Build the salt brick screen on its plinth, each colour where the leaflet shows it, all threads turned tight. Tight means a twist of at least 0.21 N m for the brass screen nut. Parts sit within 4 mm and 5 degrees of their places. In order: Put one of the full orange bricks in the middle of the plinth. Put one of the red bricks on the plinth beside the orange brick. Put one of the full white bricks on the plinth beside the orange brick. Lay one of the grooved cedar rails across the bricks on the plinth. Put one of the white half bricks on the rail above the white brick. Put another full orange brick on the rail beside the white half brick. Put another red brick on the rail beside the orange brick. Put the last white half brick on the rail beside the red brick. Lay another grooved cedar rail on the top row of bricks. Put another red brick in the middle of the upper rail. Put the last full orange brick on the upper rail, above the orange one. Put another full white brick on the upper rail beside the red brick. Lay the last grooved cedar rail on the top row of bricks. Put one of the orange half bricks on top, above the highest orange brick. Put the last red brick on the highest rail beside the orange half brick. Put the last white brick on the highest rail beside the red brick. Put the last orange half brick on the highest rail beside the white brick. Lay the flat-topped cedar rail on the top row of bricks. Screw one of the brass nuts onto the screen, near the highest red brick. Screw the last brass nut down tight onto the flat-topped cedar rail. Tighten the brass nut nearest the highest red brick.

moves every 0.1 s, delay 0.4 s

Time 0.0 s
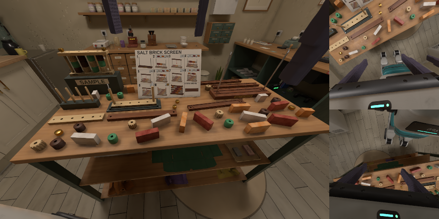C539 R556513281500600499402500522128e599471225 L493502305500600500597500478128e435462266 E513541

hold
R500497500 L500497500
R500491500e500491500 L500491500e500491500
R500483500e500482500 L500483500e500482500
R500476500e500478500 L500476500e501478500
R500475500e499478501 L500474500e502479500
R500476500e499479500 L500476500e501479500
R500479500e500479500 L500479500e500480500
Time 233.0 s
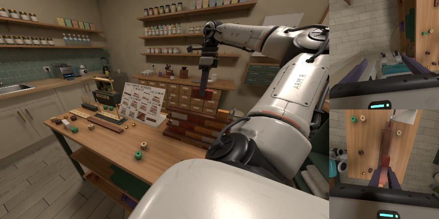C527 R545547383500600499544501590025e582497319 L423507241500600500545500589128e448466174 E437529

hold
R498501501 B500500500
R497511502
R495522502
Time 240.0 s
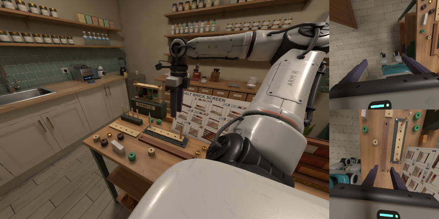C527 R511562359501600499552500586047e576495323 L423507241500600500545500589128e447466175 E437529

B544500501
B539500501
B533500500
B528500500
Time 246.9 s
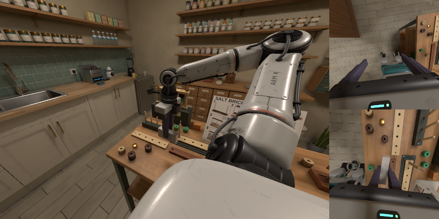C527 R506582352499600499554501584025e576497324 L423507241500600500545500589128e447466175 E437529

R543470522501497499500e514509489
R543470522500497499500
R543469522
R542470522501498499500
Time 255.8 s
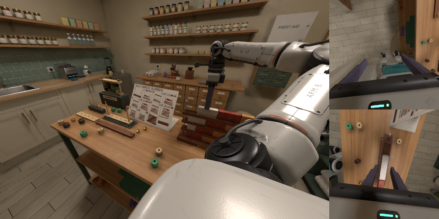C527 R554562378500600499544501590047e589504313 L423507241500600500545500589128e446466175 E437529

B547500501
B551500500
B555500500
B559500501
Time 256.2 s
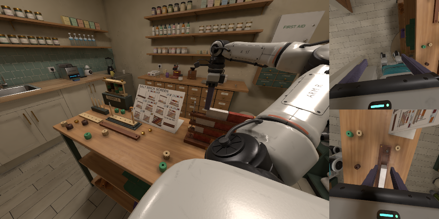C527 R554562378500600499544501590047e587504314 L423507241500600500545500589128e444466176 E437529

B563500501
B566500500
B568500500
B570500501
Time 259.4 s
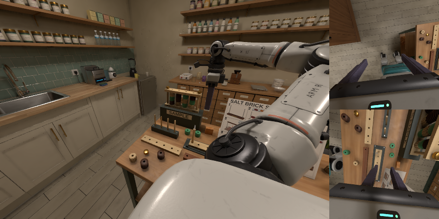C527 R554562378500600499544501590047e589504313 L423507241500600500545500589128e447466175 E437529

R514514514500498500500
R520521521500497500500
R525526525500496500500
R527530526500495500500
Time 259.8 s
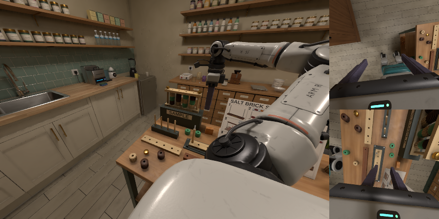C527 R555564380500600499543501590047e589504314 L423507241500600500545500589128e447466175 E437529

R526533526501496500500
R522538523501497499500
R518542519501497499500
R513543514
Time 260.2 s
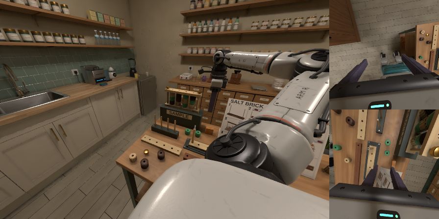C527 R565575389499600499538502592047e589510319 L423507241500600500545500589128e447466175 E437529

R509542509501498500500
R505536505
R502527502
R501514501500500499500
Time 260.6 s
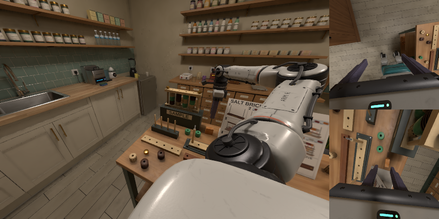C527 R573592398499600499535501594047e587517325 L423507241500600500545500589128e447466175 E437529

R500504500
hold
hold
hold
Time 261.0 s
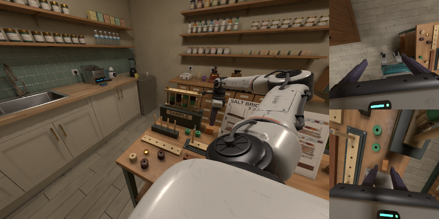C527 R574604399500600499533501594047e586520327 L423507241500600500545500589128e447466175 E437529

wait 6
R500511500
R500523500
R500530500e499511505
R500532500e499513505
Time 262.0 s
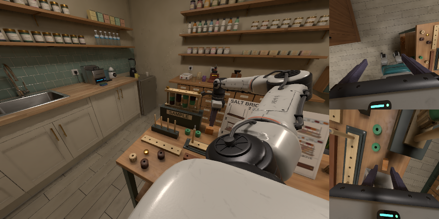C527 R574604399500600499533501594047e586520327 L423507241500600500545500589128e447466175 E437529

R500527500
R500520500
R499510500
R500503500
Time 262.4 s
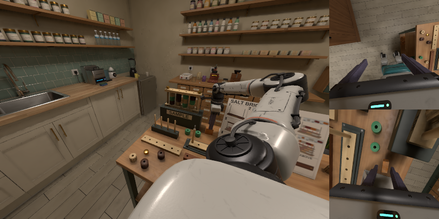C527 R574614399500600499533501594047e586524329 L423507241500600500545500589128e447466175 E437529

hold
R500500500500500500460
R500500500500500500460
R500500500500500500460
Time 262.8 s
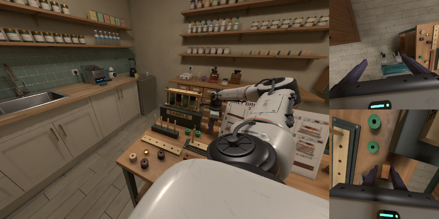C527 R574622399500600499533501594047e585526331 L423507241500600500545500589128e447466175 E437529

R500500500500500500460
R500500500500500500476
hold
hold
hold
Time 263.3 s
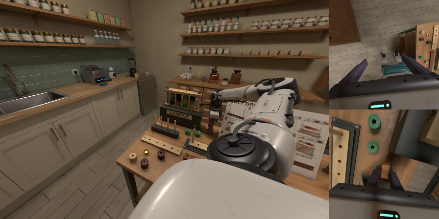C527 R574622399500600499533501594024e585526331 L423507241500600500545500589128e447466175 E437529

R500487500
R500473500
R500460500
R500453499
R499449498
R497448497500501500500e503488492
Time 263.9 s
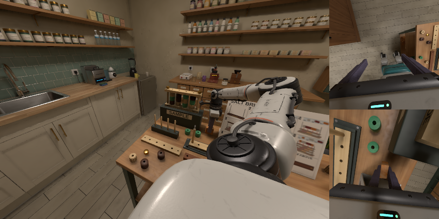C527 R574616399500600499533500594024e586524329 L423507241500600500545500589128e447466175 E437529

R495448494
R494448492500501501500
R492449489499502501500
R490451487499502500500
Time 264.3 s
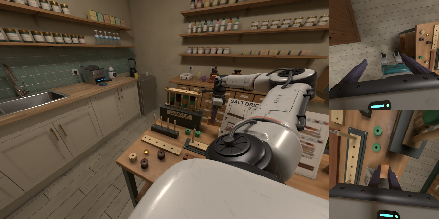C527 R574595399500600500534500594024e587518325 L423507241500600500545500589128e447466175 E437529

R489453486500502500500
R488456485500503500500
R489465486
R492474489
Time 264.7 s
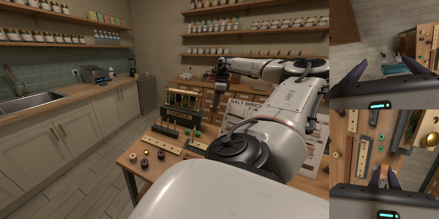C527 R571572394500600499536501593024e587510321 L423507241500600500545500589128e447466175 E437529

R495486494500501501500
hold
hold
hold
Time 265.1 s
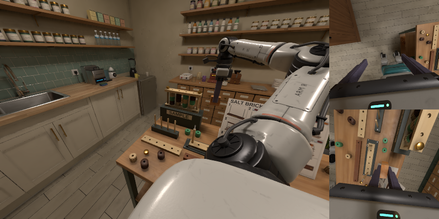C527 R566556388500600500538500592024e586504318 L423507241500600500545500589128e447466175 E437529

hold
hold
B496500500
B490500500
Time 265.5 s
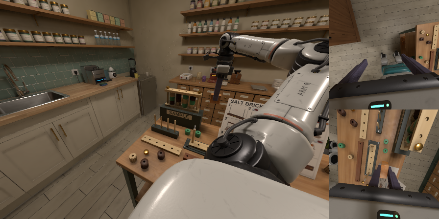C527 R566555388500600500539500592024e586504317 L423507241500600500545500589128e447466175 E437529

B483500500
R502499499500500500500 B476500500
B470500500
B464500500
B457500500
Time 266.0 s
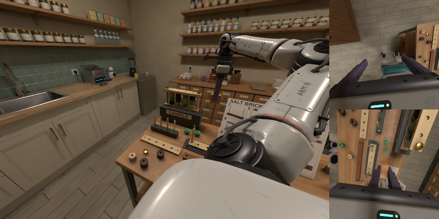C527 R566556388500600500539500592024e588504317 L423507241500600500545500589128e448466174 E437529

B452500500
B447500500
B443500500
B439500500
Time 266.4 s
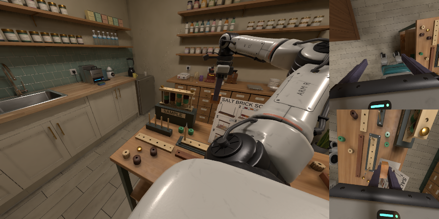C527 R566555388500600499539501592024e587504317 L423507241500600500545500589128e447466175 E437529

B435500500
B432500501
B430500501
B429500500
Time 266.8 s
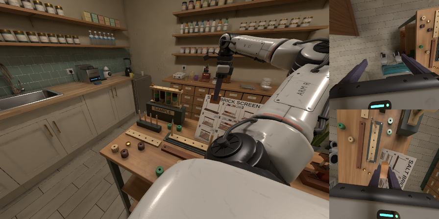C527 R566555388500600499539501592024e590504316 L423507241500600500545500589128e450466173 E437529

B429500500
B429500500
B429500500
B429500500
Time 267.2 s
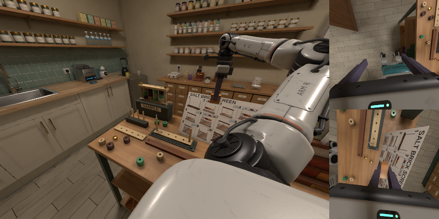C527 R566555388500600500539501592024e590504316 L423507241500600500545500589128e450466173 E437529

B431500500
R500500500 B434500500
B438500500
B442500500
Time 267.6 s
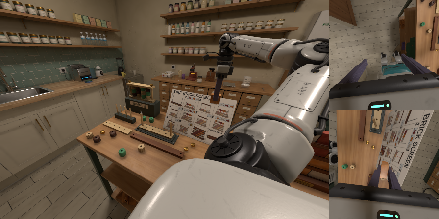C527 R566555388500600500539500592024e590504316 L423507241500600500545500589128e450466173 E437529

B446500500
B450500500
B456500500
B462500500
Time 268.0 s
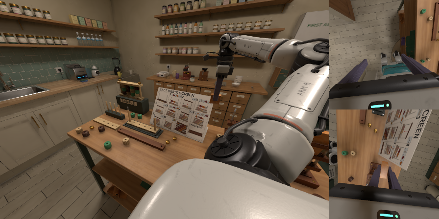C527 R566556388500600500539500592024e589504316 L423507241500600500545500589128e449466173 E437529

B468500501
B474500501
B480500500
B487500499
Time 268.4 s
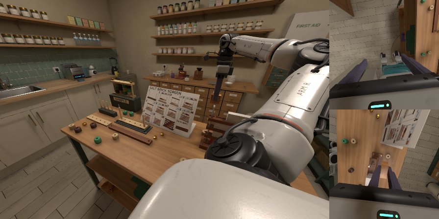C527 R566556388500600500539500592024e586504318 L423507241500600500545500589128e446466175 E437529

hold
hold
hold
hold
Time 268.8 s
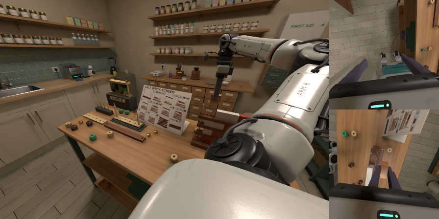C527 R566556388500600500539500592024e587504317 L423507241500600500545500589128e447466175 E437529

hold
hold
hold
R492500491500502500500
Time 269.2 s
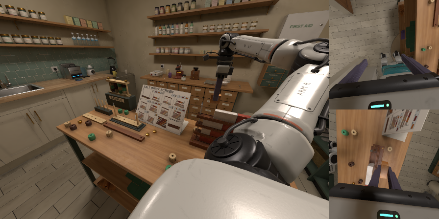C527 R566556388500600499539501592024e587504317 L423507241500600500545500589128e447466175 E437529

R484500481500504500500
R479499475500505500500
R478500474500505500500
R485507483
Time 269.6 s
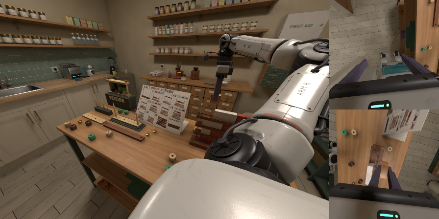C527 R565556387500600500540501592024e587503316 L423507241500600500545500589128e447466175 E437529

R494515493
R500522499499500501500
R502525499
R502522499
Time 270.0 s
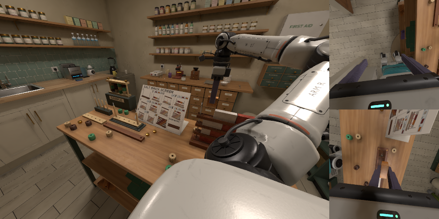C527 R557556377501600500546500589024e589501311 L423507241500600500545500589128e447466175 E437529

R501518499
R501514500
R501510500
hold
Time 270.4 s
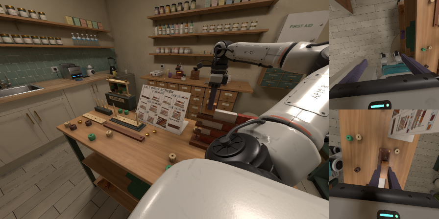C527 R557567376500600499546501589024e591504310 L423507241500600500545500589128e446466175 E437529

hold
hold
R500503500500500500534
hold
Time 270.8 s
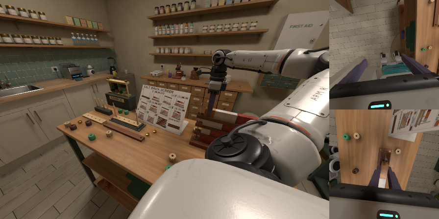C527 R557571376500600499546501589025e592505310 L423507241500600500545500589128e447466175 E437529

hold
hold
hold
hold
hold
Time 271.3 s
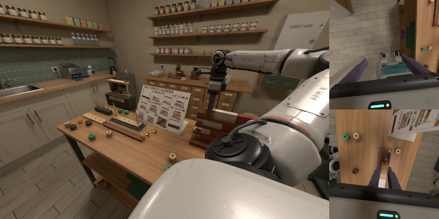C527 R557571376500600500546500589024e592505310 L423507241500600500545500589128e447466175 E437529

hold
R500498500
R500491500
R500483500
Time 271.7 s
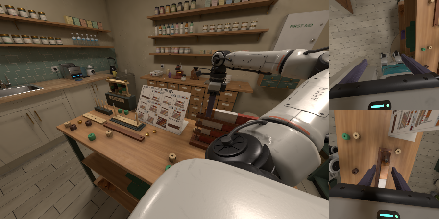C527 R557572376500600500546500589059e592506310 L423507241500600500545500589128e447466175 E437529

R500480500
R500482500
R500489500
hold
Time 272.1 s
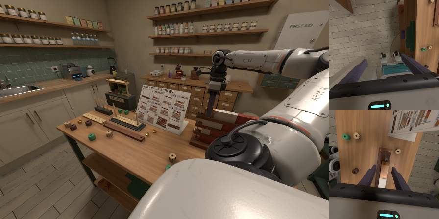C527 R557568376500600500546500589059e591505310 L423507241500600500545500589128e447466175 E437529

hold
hold
hold
hold
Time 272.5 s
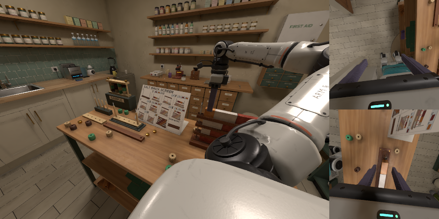C527 R557563376500600500546500589059e591503310 L423507241500600500545500589128e447466175 E437529

hold
R499500501
hold
R500500500
hold
B501500500
B505500500
B513500500
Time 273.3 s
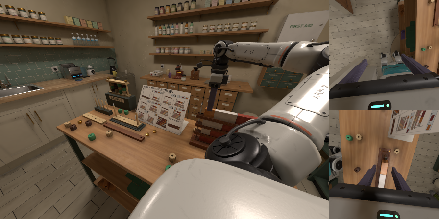C527 R557563376500600500546500589059e590503310 L423507241500600500545500589128e447466175 E437529

B522500500
B531500500
B540500499
B547500499
B554500499
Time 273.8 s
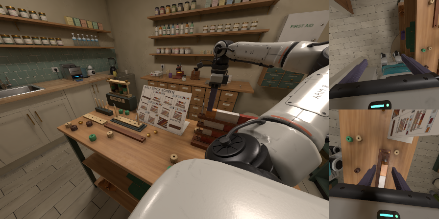C527 R556563376500600500546500589059e590503310 L423507241500600500545500589128e446467175 E437529

B559500500
B563500500
B566500499
B568500499
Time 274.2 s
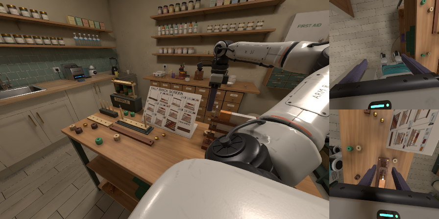C527 R556563376500600500546500589059e590503310 L423507241500600500545500589128e446466175 E437529

B569500499
B568500500
B566500500
B562500499
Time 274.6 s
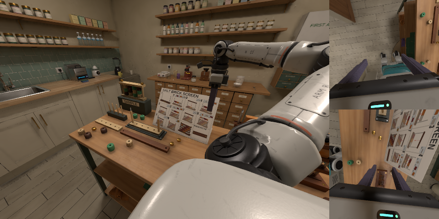C527 R557563376500600500546500589059e594503308 L423507241500600500545500589128e450466173 E437529

B558500499
B553500499
B546500500
B539500500
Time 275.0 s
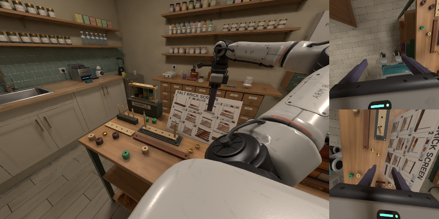C527 R557563376500600500546500589059e591503310 L423507241500600500545500589128e447466175 E437529

B531500500
B522500500
B512500500
hold
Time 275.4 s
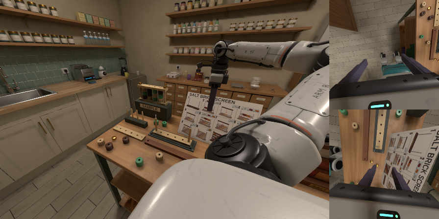C527 R557563376500600499546500589059e591503310 L423507241500600500545500589128e447466175 E437529

hold
hold
hold
hold
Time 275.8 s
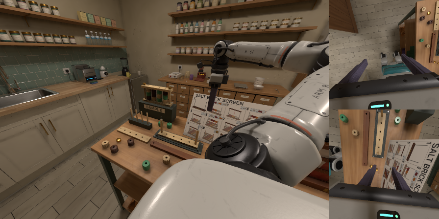C527 R557563376500600499546500589059e591503310 L423507241500600500545500589128e447466175 E437529

hold
hold
R492505495
R482511490
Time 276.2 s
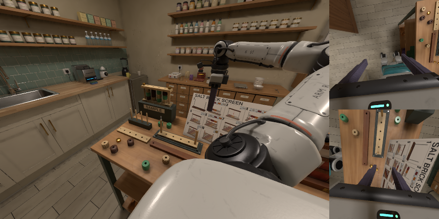C527 R557563376500600500546500589059e591503310 L423507241500600500545500589128e447466175 E437529

R474515485
R468518482
R465520480
R464521480
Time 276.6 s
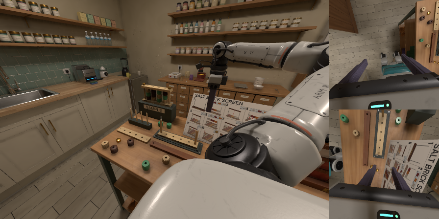C527 R551566373500600500546500589059e591503310 L423507241500600500545500589128e447466175 E437529

R463521479500499501500
R463521479
R465521480
R468519482
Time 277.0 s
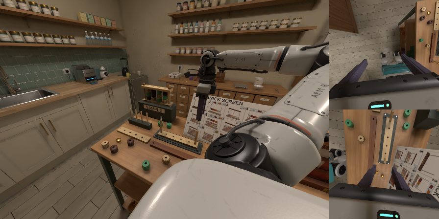C527 R538574366501600500546500589059e590503311 L423507241500600500545500589128e447466175 E437529

R473515485
R480511489
R490506494
hold
